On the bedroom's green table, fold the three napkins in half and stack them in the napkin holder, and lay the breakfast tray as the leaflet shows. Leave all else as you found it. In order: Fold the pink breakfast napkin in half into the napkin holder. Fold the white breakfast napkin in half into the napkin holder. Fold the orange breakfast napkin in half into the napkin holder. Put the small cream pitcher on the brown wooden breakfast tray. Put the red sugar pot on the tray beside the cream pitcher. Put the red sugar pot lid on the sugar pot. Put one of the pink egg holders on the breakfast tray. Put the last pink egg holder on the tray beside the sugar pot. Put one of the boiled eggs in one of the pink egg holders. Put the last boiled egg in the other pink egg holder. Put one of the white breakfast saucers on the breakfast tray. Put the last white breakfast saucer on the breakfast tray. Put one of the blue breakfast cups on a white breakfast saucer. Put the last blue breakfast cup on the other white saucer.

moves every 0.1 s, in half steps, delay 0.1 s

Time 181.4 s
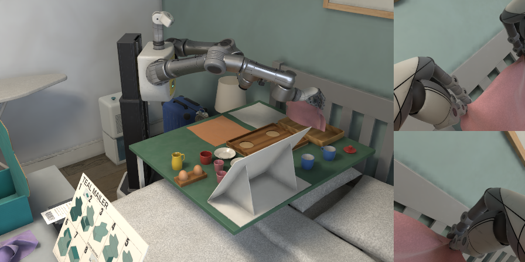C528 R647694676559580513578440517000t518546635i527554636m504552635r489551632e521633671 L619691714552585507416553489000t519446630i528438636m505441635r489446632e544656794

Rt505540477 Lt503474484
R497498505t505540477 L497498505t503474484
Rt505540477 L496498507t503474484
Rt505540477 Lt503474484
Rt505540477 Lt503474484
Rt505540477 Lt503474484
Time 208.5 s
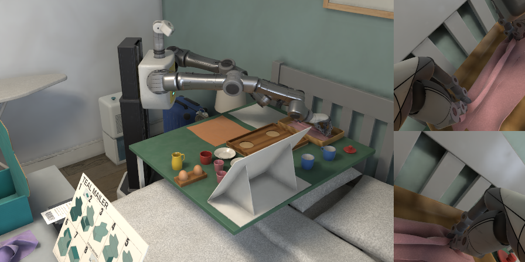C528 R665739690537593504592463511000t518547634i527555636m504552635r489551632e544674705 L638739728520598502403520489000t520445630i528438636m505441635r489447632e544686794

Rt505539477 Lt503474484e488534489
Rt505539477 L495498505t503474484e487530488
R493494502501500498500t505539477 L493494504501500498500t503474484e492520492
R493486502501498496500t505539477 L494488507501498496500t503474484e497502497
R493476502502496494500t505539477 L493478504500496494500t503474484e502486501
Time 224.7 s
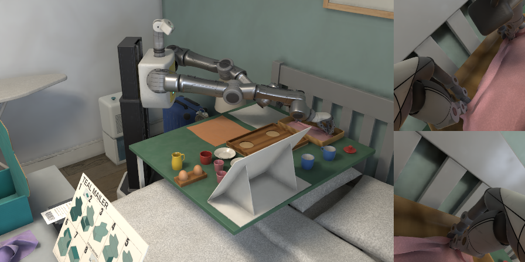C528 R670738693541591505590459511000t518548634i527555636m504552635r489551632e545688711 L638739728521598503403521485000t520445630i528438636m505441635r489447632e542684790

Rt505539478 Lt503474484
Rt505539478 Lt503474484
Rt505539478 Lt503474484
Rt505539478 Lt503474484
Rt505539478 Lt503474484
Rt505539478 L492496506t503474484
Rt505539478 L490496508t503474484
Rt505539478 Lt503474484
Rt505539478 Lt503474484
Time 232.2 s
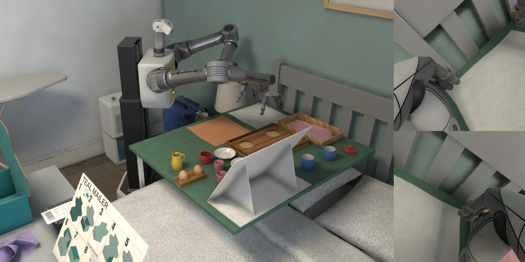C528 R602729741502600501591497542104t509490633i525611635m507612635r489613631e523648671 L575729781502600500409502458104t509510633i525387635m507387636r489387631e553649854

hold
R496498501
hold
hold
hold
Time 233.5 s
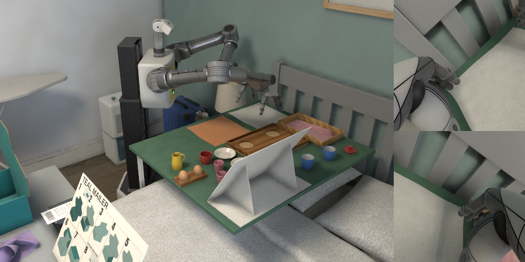C528 R602729741502600501591498542104t509490633i525611635m507612635r489613631e523648671 L575729781501600500409501458104t509510633i525387635m507387636r489387631e553649854

R500514500 L500514500500498500500
R501518498499500502500 L500520500500496500500
R502520499 L500522500500496500500
R502520499 L498522499500496500500
R501522498 L500522500500496500500
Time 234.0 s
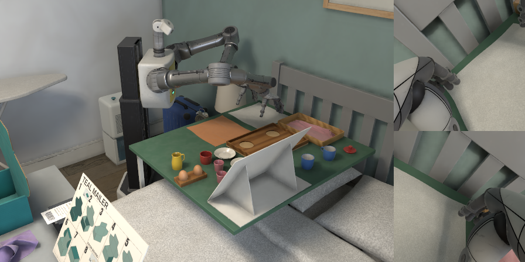C528 R603734741501600500591499542104t509490633i525611635m507612635r489613631e524651671 L575734781501600501410501456104t509510633i525387635m507387636r489387631e554653852

R501522498 L500522500500496500500
R500522500 L499522498
R500520500 L499522498500498500500
R500514500 L500516500500496500500
R500508500e508500510 L499508502
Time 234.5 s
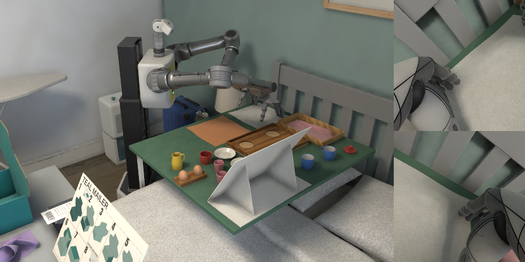C528 R603740740501600501591499542104t509490633i525611635m507612635r489613631e526654672 L576740780501600501412501453104t509510633i525387635m507387636r489387631e555657850

Re506500508
R498498501498500499500 L498500501
L498500501
hold
hold
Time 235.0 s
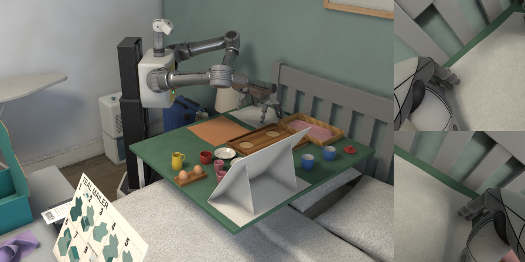C528 R603741740501600500591499542104t509490633i525611635m507612635r489613631e526653673 L576741780501600501412501452104t509510633i525387635m507387636r489387631e556658850

R499502502500502500500 L499502502
R500506500501502498500 L499504502498500499500
R500508500
R498506501
R498506501
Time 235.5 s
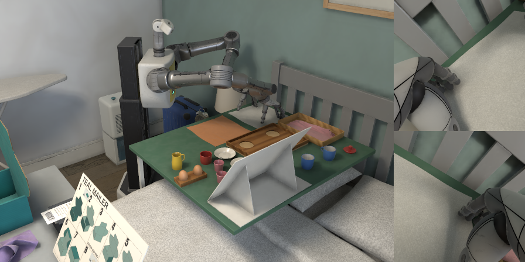C528 R604742740502600500591498541104t509490633i525611635m507612635r489613631e526654673 L576742780501600500412501452104t509510633i525387635m507387636r489387631e556658850

Rm499501500 L499500502
R498504501 L499502502
hold
hold
Rt500502501i499500500m500499501r500499500 L498502501t500498501i500502501m500503500r500502500
Rt500505501m500498500r500495500
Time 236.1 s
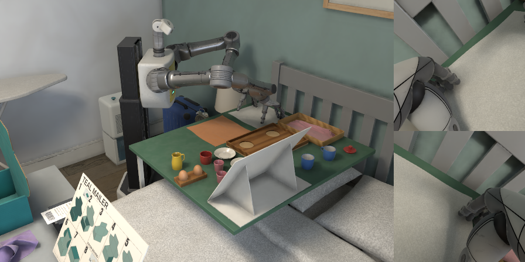C528 R604742740502600500591498542104t509490633i525611635m507612635r489613631e526654673 L576742780501600500412501452104t509510633i525387635m507387635r489387631e556659850

Rt500513503i500496501m500496501r500494500 Lt501496501i500504501m500502500r500503500
R498504501499500504500t500527504i500488503m500492501 Li500504500m500505500r500503500
Rt501541503i499480504m500487501 L499500502499500502500t500485503i500507502m500506501r500505500
R498504501t501542500i499479503m500486501 L499502502t500469504i499515503m500511501
R498506501499500502500t501536497i499482502m500490500r500498500 L500502500498500501500t501456501i499523503m500514501r500503500
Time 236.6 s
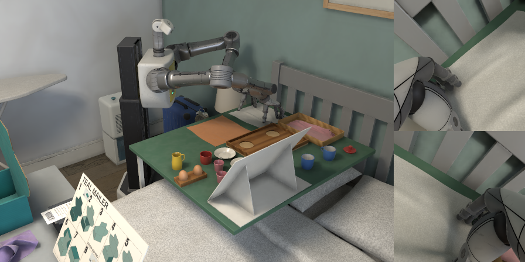C528 R604741740501600500591500541066t512515638i524596639m507600636r489607631e526654673 L576742780501600500412501452089t510500636i525397637m507392635r489393631e556659850

Rt500527494i500487500m500494500r500497500 Lt501461499
R499508502t501527489i500478495m500482498r500495500 L503506505499500502500t500469495i499515499m500508499r500503500
R498508501499500502500t501517490i500474492m500477497r500492500 L503506505t499477493i499512498m500506499r500505500
Rt499505495i500482495m500483497r500492500 L499504504t498485493i499514497m500508499
R494504500497500503500t496489502i500499498m500499499r500495500 L494502500499500502500t496503499i500508498m500504500r500503501
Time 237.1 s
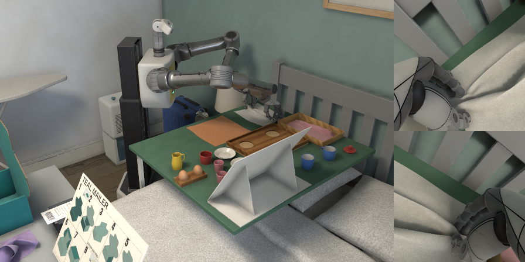C528 R604742740500600500591500541005t519551626i524569633m507575633r489598631e527654673 L577741780500600499412500452030t517458631i524414637m507408635r489399631e556659851

Rt495482506i501504501m500500501r500485500 L494500500t495517502i501503498m500505500r500510501
R496500501t495475507i501509502m500505502r500485500 Lt495530503i501492499m500499500
R498500501499500502500i501507502m500501502r500486500 L499498502499500502500t497515501i501501499m500508500r500517500
Rt498486502i501511502m500505502r500497500 L499498502t499508500i501500500m500504500r500509500
Rt499497500i501508501m500502501r500497500 L499500502499500502500t499504500i500499500m500501500r500502499
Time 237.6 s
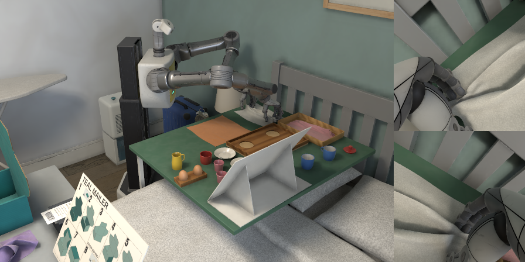C528 R604742740499600499591501541038t514523634i525576635m507578635r489581631e527654673 L576741780499600499412498452048t513481634i525417635m507416635r489416632e556659852

Rt499497500i501511501m500505501r500502500 Lt499507500i500493500m500494500r500494500
R499504502t500501500i501508501m500504501r500499500 Lt500502500i500498500m500499500r500499500
Rt499497500i500512501m499508501r500504500 Lt500501500i500497500m500499500r500499500
R499504502499500502500t500499500i500509501m499505501r500501500 Lt500498500i500501500m500501500r500502500
Rt499496500i500513500m499509501r500504500 L499502502t500497500i500502500r500504500
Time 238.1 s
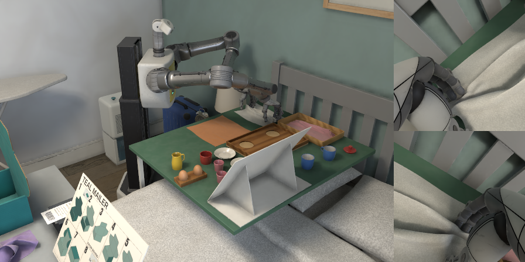C528 R603741740498600499591502541046t514520634i524582636m506582635r489583631e527654673 L576741780498600499412498452056t513485634i525413635m507413635r489413631e556659852

Rt500499500i501509500m500505501r500501500 Lt501490499i499506500m500502500r500506500
R501504502i501508500 Lt500498500i500503500m500503500r500502500
Rt500502500i501502500m501501501r500498500 Lt500497500m500501500r500502500
R499506502t500501500i500496500m500499500 Lt501486498i499510499m500505500r500503500
Ri500495500m500499500 Lt500500501i500503500m500502500r500501500
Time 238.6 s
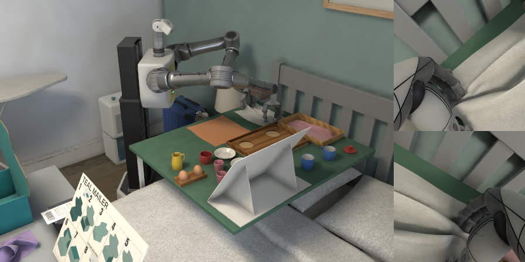C528 R604742740498600500591502541049t513520634i525586635m506583635r489583631e527654673 L576742780499600499412498452044t514476633i525416635m507416635r489418632e556659852

Rt500503499i500499500r500497500 Lt500495500i499505500m500503500r500502500
Rt501509499i500496500m500498500r500497500 Lt499508501i500500501m500501500r500499500
Rt501515497i499493499m500497499r500497500
Rt499497500i500496500m500500501r500502500 Li500501500
Ri500496500
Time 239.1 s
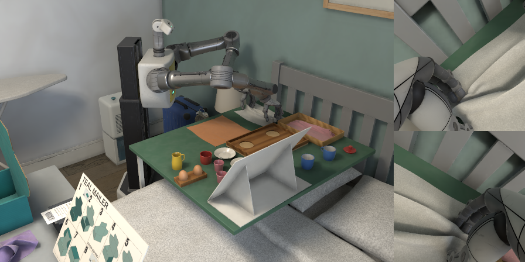C528 R604742740499600500591501541036t515530633i525584635m506580635r489580631e527654673 L576741780499600499412498452045t514479634i525418636m507419635r489418632e556659852

Rm500502501
Ri500495500
Rm500503500 L498502501499500502500
R496506501497498503500i500494500
R496506501497498505500t500497500i500496500m501505500r500503500 L498502499499500504500t500502500i500499499m500497500r500497500
R496508501 Lt500503500i500498499
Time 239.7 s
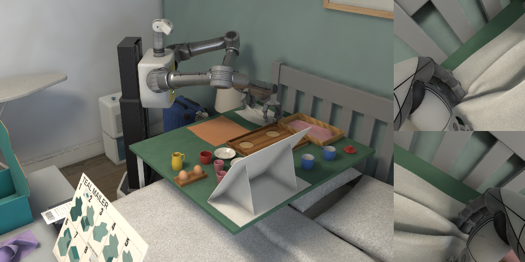C528 R604741740498600499591502542047t514520634i525584636m506582635r489582631e527655673 L576741780498600499412498452046t514480634i525418636m507419635r489418632e556659852

Rt499497500i500497499m500503500r500503500 Lt500502500
R494508500t499497500i500499499m500503500r500503500 L498502501500500500500t499504500i500496500m500495501r500497500
Ri500499500r500502500 L498502501t500502500i500497501r500498500
Rt499496500i500502500m500506500r500504500 L498502499t499505500i500493501m500491501r500495500
R494506500t500498500i500501501m499504501r500502500 Lt500501500i500496501m500494501r500499500
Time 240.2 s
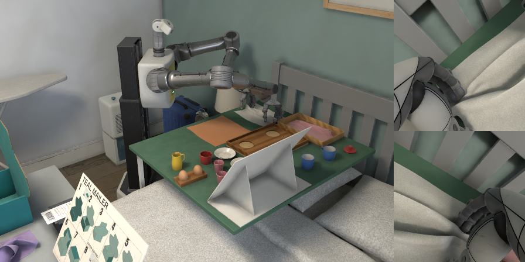C528 R604741740498600499591503542054t513516634i525586635m507586635r489587631e527655673 L576742780498600499412497452053t513484634i525415635m507416635r489414632e556659852

Rt499495500i500504501m499507501r500504500 Lt499504500i501492500m500491501r500496500
R496508501t500498500i500502500m500505501r500501500 Lt500501500i501493500m500495501r500499500
Rt499496500i501506500m500508501r500504500 Lt499504500i501490500m500491501r500496500
R498508499t500499500i501505500m500506501r500501500 L499502502t500501500i501494500m500493501r500499500
R498508499500500500500t499496500i501509500m500509501r500504500 L499502502500500500500t499504500i500492500m500489501r500496500
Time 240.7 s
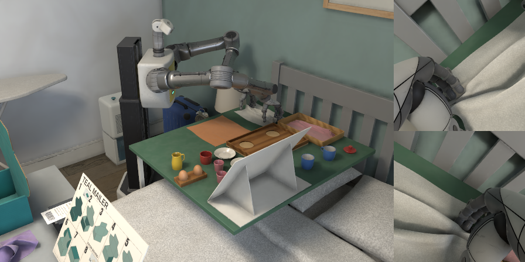C528 R603741740498600499591503542063t512511634i524588635m506590635r489592632e527655673 L576741780498600499412497452064t512489634i525407635m507410635r489409632e556659851

R498508501t500499500i501507500m500507501r500501500 Lt500502500i500496500r500498500
R498506501t499496500i501511500m500511501r500504500 L499502502500500500500t499505500i500494500m500488500r500495500
Rt500499500i501507500m500509501r500501500 Li500497500r500497500
Rt499496500i500509499m500513500r500504500 L501504502500500500500t499506500m500487500r500494500
Rt500498500i500505500m500512501r500502500 L499502502i500501500
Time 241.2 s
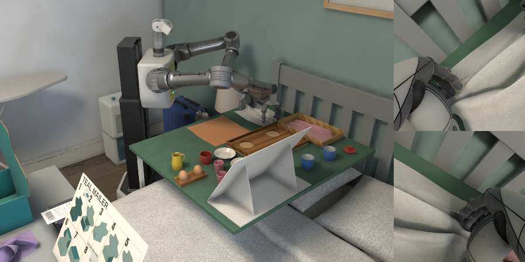C528 R603742740499600499591502542071t512507634i525597636m507593635r488595632e527654673 L576742780498600499412498452077t511494634i525400635m507401635r489404632e556659851

R499504502500500500500t499495500i500507499m500516500r500505500 L499502502500500500500t499506500i500497500m500487500r500494500
Rt500498500i500503500m500513501r500502500 Li500498500
R498506501t499495500i500503500m499515500r500505500 L501502504501500498500t499505500i500495500m500488499r500495500
R498504501500500500500i500499500r500503500 Lr500496500
Rt499494500i500501501m500516500r500506500 Lt499506500i500494500m499491499r500494500
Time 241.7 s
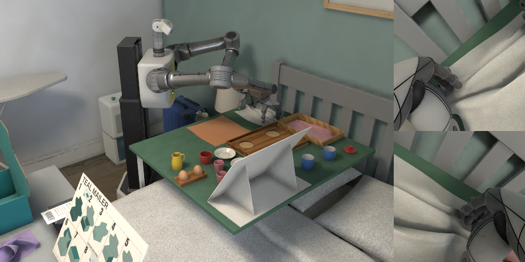C528 R603742740500600500591501542086t511501634i525605635m506602635r488601632e526654672 L576742780500600500412500452094t510502634i525396636m506387635r489396632e556659851

Rt500498500i499500500m500512499r500503500 L498500499m500501501
Rt499496500i500503500m500513499r500505500 Lt499505499i500494499m500502501r500494500
R498504501500500500500t499496500i500503500m500509499r500504500 L498500501501500498500t500504499i500494499
Rt499493499i500504500m500510499r500507500 L498502501i499494498m501504501
Rt499494499i500505500m500509499r500506500 Li500499500
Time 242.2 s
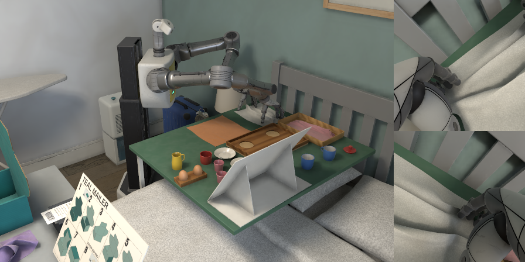C528 R603742740501600500591499542101t509495634i525608636m506617635r488608632e526654672 L576742780501600500412501452104t509509633i525387634m506384635r488388632e556659850

Rt499495499i500506499m500503500 Lm500504501
Ri500506498m500493501 Li500502501m500505501
Rm500490502
Rm500490501 L498502501m500506501
R498502501t500501500m500491501
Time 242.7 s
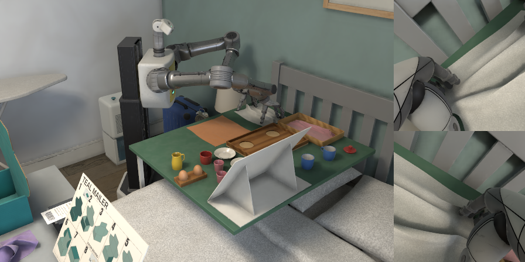C528 R603742740501600500591499542104t509489633i525611635m506617634r488613632e526654672 L576742780501600501412501452104t509510633i525387635m506385635r488387632e556659850

Ri500504498m501491501
Ri500505498m501492501 Lm500506501
R496502501500500500500m501492502 L498500499500500500500m500507501
R494500500501500496500m500492502 L496500499501500496500
R494498500504500493500i501504499 L496498499503500495500
R494500500504500493500i501502499 L496498501504500493500
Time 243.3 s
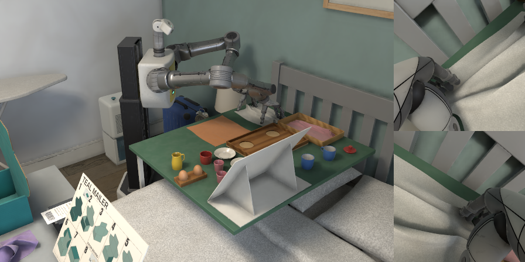C528 R603742740504600502591496542104t509490633i525612635m507608636r488613632e525653671 L576742780503600502412504452104t509510633i525387635m506392636r488387632e556659849

R496502501504500493500i500501500m500502500 L496498501504500491500m500497500
R496502501504500491500m500505499 L496500501504500491500m500496499
Rm500505499 L498502501504498493500m500496499
R496506499501500496500
Lm500499500
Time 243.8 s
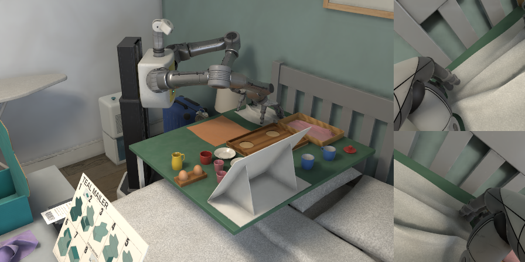C528 R603741740509600504590490542104t509490633i525613635m507612635r488613632e524653670 L575741780509599505413510452104t509510633i525388635m506388635r488387632e556659846

L499504502
R496506499 L498502499t500499500
R493506496 L494502498
R489506495t500500499 L491502496
R487506493t500500499 L491502496
R487506493t500500499 L491504496501500498500
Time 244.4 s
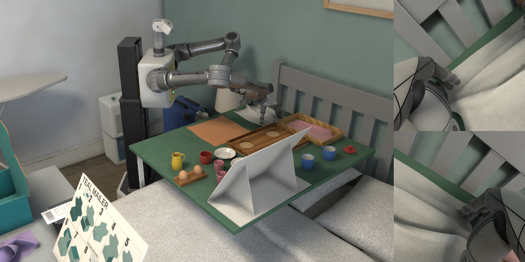C528 R602741739509600503590490542103t509494633i525613635m507612635r488613632e523652669 L574741779509600505413510452104t509508633i525388635m506387635r488387632e556659845

R487506493t500501501 L491504494t500503499
R486508492 L489504493t499505498
R486508492 L489504493t499507498
R486508492 L489502493
R486508490t499492498 L489502493t499507498
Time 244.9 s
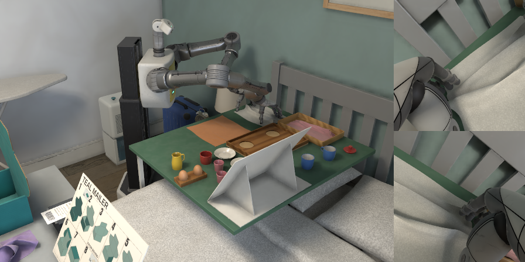C528 R600740738509600504590490542093t511503635i525613635m507612635r488613632e522651668 L573741778509600505413510452102t509506633i525388635m506387635r488387632e556659844

R486508490 L489502493
R486508490 L489502495t500503499
R486506490 L491502496t500502499
R486506492 L491504496t500500499
R487506493 L489504493t500499500
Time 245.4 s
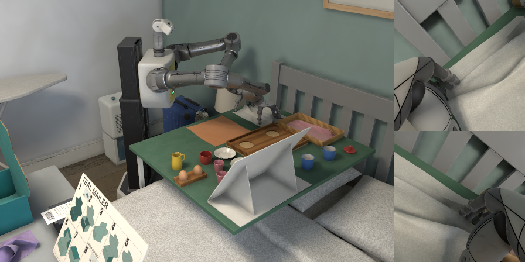C528 R597741736509599504590490542094t511502634i525613635m507612635r488613632e520651666 L571741777509599505413510452103t509506633i525388635m506387635r488387632e556659842

R487508493 L489502493t500499501
R488506491 L491502494
R486508490 L491504494
R487508493 L491504496
Lt499506499
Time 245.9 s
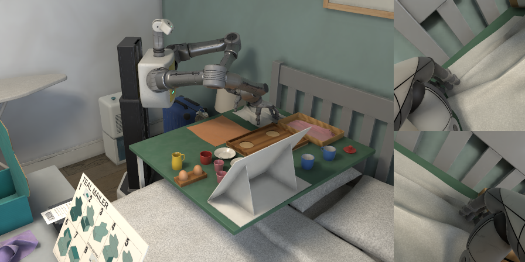C528 R595741734509599504590490542094t511502634i525613635m507612635r488613632e518651664 L569741775509600505413510452095t510499635i525388635m506387635r488387632e556659841

L497506497
hold
hold
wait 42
R497506497501502502500
R497506495501502504500
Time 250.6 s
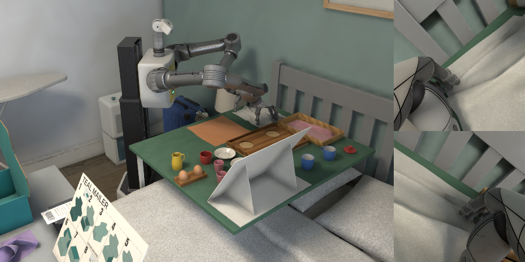C528 R594741734508600504590491542095t511502634i525613635m507612635r488613632e518651664 L569741775509600505413510452095t510499635i525388635m506387635r488387632e556659841

R495506495t499492499
R491504494500500500500
R489504493
R489504493
R489506493
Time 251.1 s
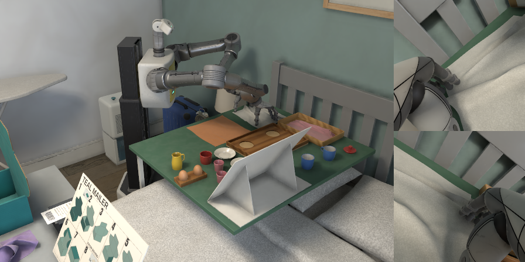C528 R593741733507600504591493541098t510499634i525613635m507612635r488613632e517650663 L569741775508600505413510452095t510499635i525388635m506387635r488387632e556659841

R487506493
R487506493
R487506493
R487506493
R487506493
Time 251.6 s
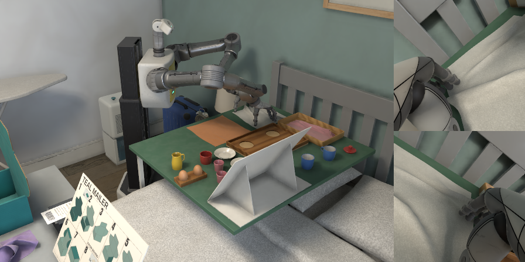C528 R591741731507600504591493541096t510500635i525613635m507612635r488613632e516650662 L569741775509600505413510452095t510499635i525388635m506387635r488387632e556659841

R489508493
R489508493
R487506493
R486508490
R487506493
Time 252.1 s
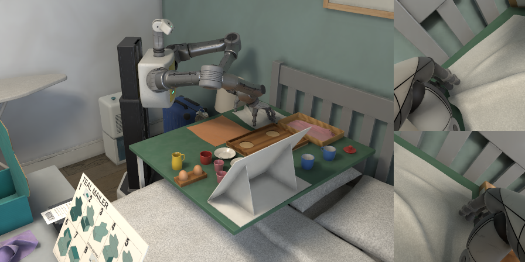C528 R589741730507600503591493541095t511502635i525613635m507612635r488613632e514650660 L569741775508600505413510452095t510499635i525388635m506387635r488387632e556659841

R487506493
R488506491
R488506491
R487506493
R487506493
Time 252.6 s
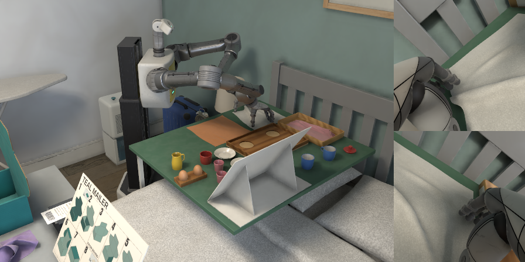C528 R587741729507600504591493541095t511502635i525613635m507612635r488613632e512650659 L569741775509600505413510452095t510499635i525388635m506387635r488387632e556659841

R487508493
R489508493
hold
hold
R495508497
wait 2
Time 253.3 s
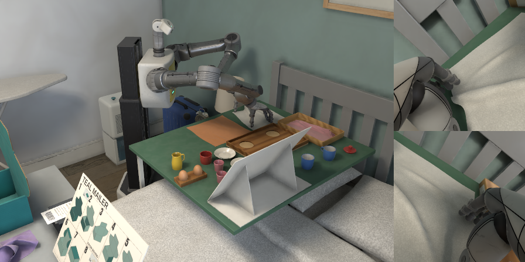C528 R586741728506600503591493541094t511502635i525613635m507612635r488613632e511649658 L569741775509600505413510452095t510499635i525388635m506387635r488387632e556659841

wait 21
R495506497 L496504499
R495504497t500498501i500497501m500498500r500498500 L496502499t500501500i500502500m500502500r500501499
R497500497t500501500i500493501m500495500r500495500 L498498499t500499499i500505500m500506500r500505499
R499496498t501503499i500490501m500492500r500492500 L500494500501500498500t501496499i500508500m500509500r500508500
R504494501i500490500m500490500r500490499 L502492501500502500500t501493499i500509500m500510500r500509500
R509494506500500500500t501504499i500490499m500489500r500490500 L505492503t501491500i500510500m500510500r500510500
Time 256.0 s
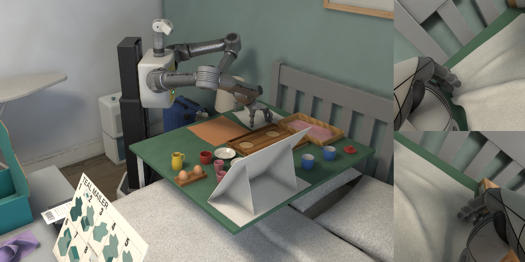C528 R586740727507600504591492541081t511506635i525602636m507604635r488604632e510649657 L569740775509600505412510453082t511495634i525397635m506396635r489396631e556659841

R510496509498500501500t501506499i500491499m500489500r500490500 L507496504498504501500t502490500i500510500m500511500r500510500
R509496506498500501500t500503500i500496500m500489500r500489500 L507498504498504501500t502490500i500510500m500511500r500511500
R509496506499500502500t501503500i500496500m500495500r500495500 L507498504499504502500t501491500i500510500m500511500r500511500
R509498506499500502500t500501500i500498500m500501500r500496500 L505498503499504504500t500498500i500510500m500511500r500511500
R509498506t500511500i500493500m500499500 L505498503t500498500i500505500m500505500r500505500
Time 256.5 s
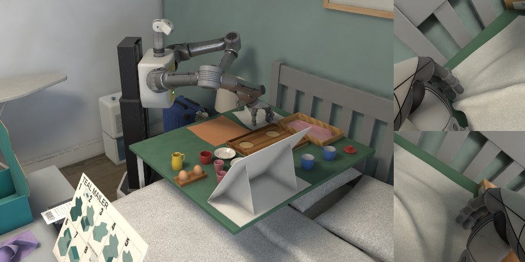C528 R589740728504600503591495541065t512511634i524592635m507592635r488592631e513649660 L571739775506600504411507456052t513482634i525413635m506414635r489413631e556658844

R508498508498500501500t500499500i500499500r500499500 L507498506498502501500i500505500m500504500r500505500
R511498507t500505500i500496500r500499500 L507498504497504503500t500496500i500502500m500501500
R511498507499500502500t499496500i500501500 L507498504t501484497i500509499m500505499r500502500
R509498506499500502500 L507498504499504502500t500499500i500501500m500501500
R509498506499502502500 L505498503499504502500
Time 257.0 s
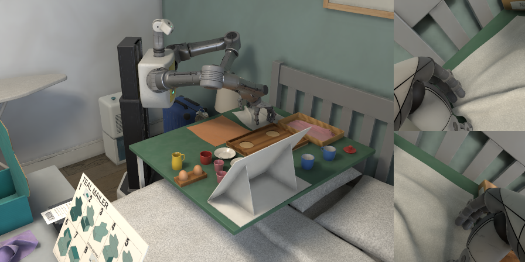C528 R592740730503600502591497541061t512513634i524589635m507590635r488590631e515650662 L573739776504600502409505458035t515472633i525421635m506420635r489418631e556658847

R509498506 L505498503497504503500
R508498508498500501500 L505498503497504503500
R509498506497500503500 L507498504
R511498507 L507500504498502501500t500501500
R509500506499500502500 L507500504497504503500
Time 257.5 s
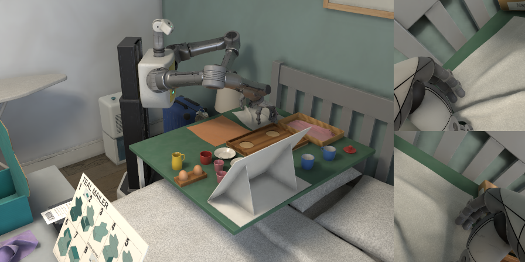C528 R595740731500600500591500541062t512512634i524590635m507590635r488590631e518651664 L575739776502600501408502461045t514479634i525418635m506418635r489418631e556659849

R509498506 L505500503499504504500
R509498506498500501500 L505498503499504502500
R509500506 L505500503498504501500
R507504506 L505504503498502501500
R503506505500500500500 L501506502
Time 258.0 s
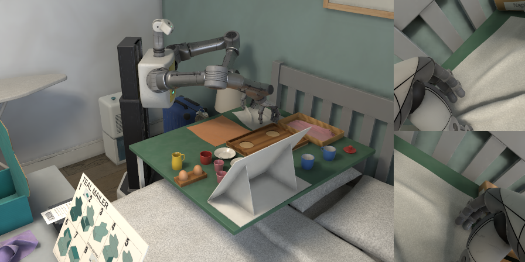C528 R597740732499600499591501541062t512512634i524590635m507590635r488590631e520652666 L577740777499600499407499464045t514480634i525418635m506418635r489418631e556659852

R499504502 L499506502
R498502501 L498504501
hold
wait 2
R499500504
R500500506499502502500
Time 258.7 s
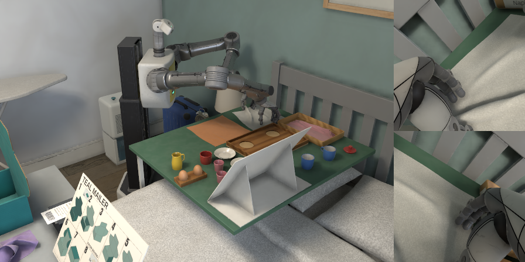C528 R598741732499600499591501541062t512512634i524590635m507590635r488590631e521653666 L577741777499600499407499464045t514480634i525418635m506418635r489418631e556660852

R502502507
R500504506
hold
hold
Ri501502500
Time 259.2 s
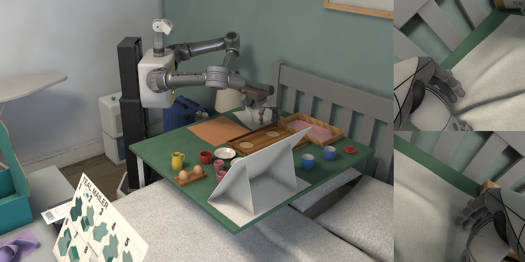C528 R598742733499600499592502540060t512512634i525589635m506588635r488590631e522653667 L577741777499600499407499464045t514480634i525418635m506418635r489418631e556660852

Rm500502501
R498504501m501503501
hold
Ri501500501m500501501r500497500
R497506503t500507499i500496500m500498500r500494500
R497504503t501518498i500490499m500495500r500494500
Rt502531494i499482498m500491499r500495500
Rt502530492i499480496m500488498r500495500
Rt502527491i499481496m500485498r500492500
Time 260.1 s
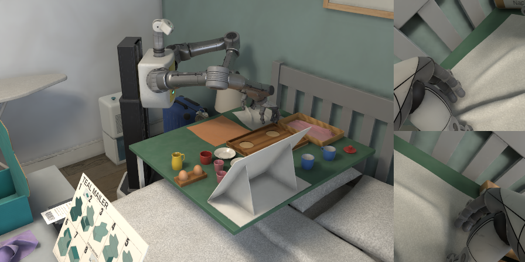C528 R599742733499600499592501540028t516535631i524575634m506584634r488583632e522653667 L577741777499600499407499464045t514480634i525418635m506418635r489418631e556660852

Rt497481505i501508502m500498501r500498500
R496502501499500502500
R498498501500500500500i501513503m500506503
Ri501510502m501506503
Ri501509501m501506502
